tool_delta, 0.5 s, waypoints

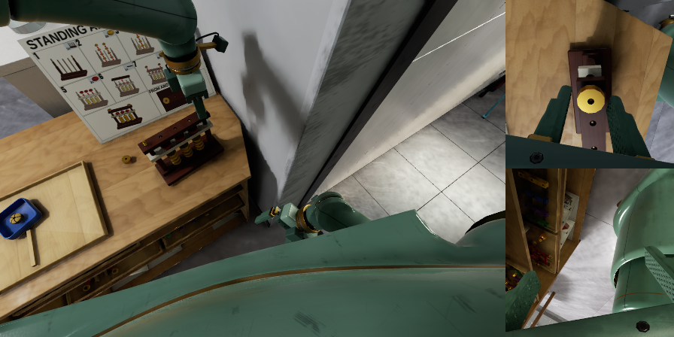R 63 646 119, -57 82 -6, 75 48 -46, 110. L -135 406 378, 0 100 0, 39 0 -92, 38. Camera 1323, 0 89 45, 100 0 0

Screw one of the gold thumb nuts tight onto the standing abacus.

R500500500500500500500 L502500499500500502462
